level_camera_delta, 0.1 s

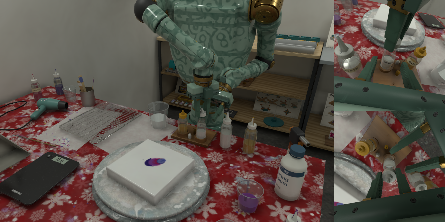R 124 485 892, 1 100 -1, 90 0 44, 29. L 152 520 926, -54 51 -67, -78 0 63, 54. Base. Camera 623, -1 47 88, 100 2 0

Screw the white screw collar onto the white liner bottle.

R500511501500500500471 L487521484500499500500
